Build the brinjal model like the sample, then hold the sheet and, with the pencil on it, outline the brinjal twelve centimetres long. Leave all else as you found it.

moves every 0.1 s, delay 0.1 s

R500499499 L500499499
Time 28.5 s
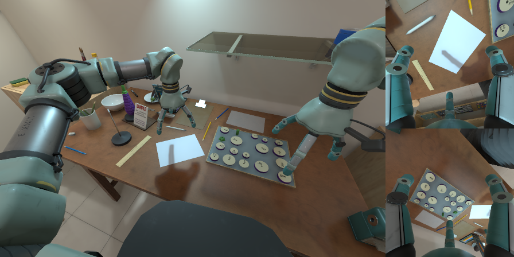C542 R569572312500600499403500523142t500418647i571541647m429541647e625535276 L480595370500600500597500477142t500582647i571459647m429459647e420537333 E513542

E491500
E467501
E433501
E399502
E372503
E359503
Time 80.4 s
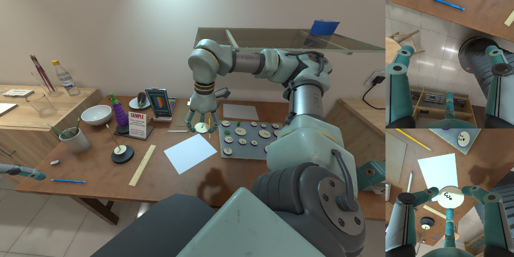C543 R507588351500600500491500400052t500467646i531517647m471517646e578538350 L387582284500600500575500566142t500582647i571459647m429459647e369529216 E459543

R457476495500508500500
R457476495500508501500
R457477496500507501500
R456477496500507501500
R456479497500508500500
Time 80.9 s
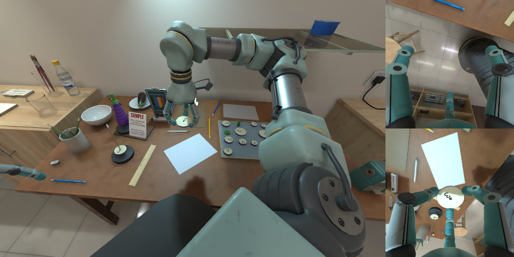C543 R490579350500600500481500402052t500467646i531517647m471517646e561531355 L387582284500600500575500566142t500582647i571459647m429459647e369529216 E459543

R455480497500508500500
R454483498500508500500
R454485498500508500500
R453487499500508500500
R453488499500509501500
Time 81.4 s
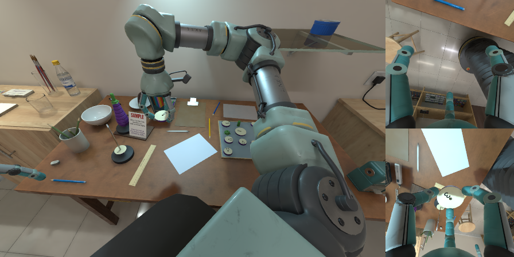C543 R472572350501600500470500405052t500467646i531517647m471517646e543525357 L387582284500600500575500566142t500582647i571459647m429459647e369529216 E459543

R452490500501509501500t500503499i494498498
R453493500501509501500
R452495501501509500500
R452498501500508500500
R452500501500508500500
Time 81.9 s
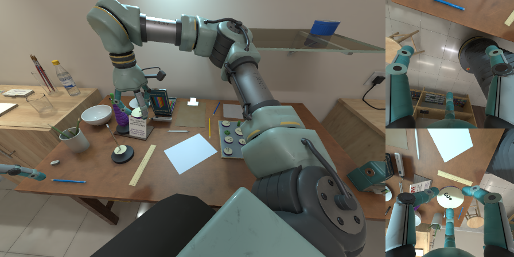C543 R453569350500600500459500409052t500467646i531518646m471517647e524522355 L387582284500600500575500566142t500582647i571459647m429459647e369529216 E459543

R453502501500508501500
R453504502501508501500
R453506502501508501500
R453507502501508501500
R455509502500508501500
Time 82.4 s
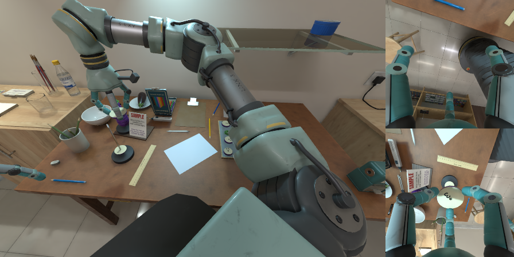C543 R434571351500600500449500414052t500467646i531518646m471517647e506522350 L387582284500600500575500566142t500582647i571459647m429459647e369529216 E459543

R461513502500507501500
R469518501500506500500
R480523500
R489524500
R497518500
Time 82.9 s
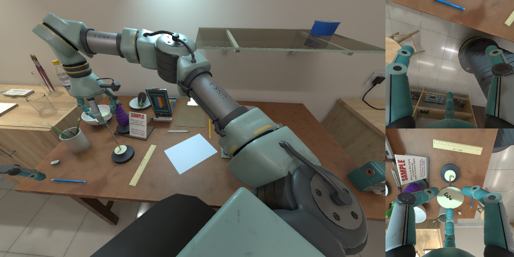C543 R420578352501600500442500418052t500467646i530518646m471517647e491526343 L387582284500600500575500566142t500582647i571459647m429459647e370529216 E459543

R500510500501500501500
hold
hold
hold
hold
hold
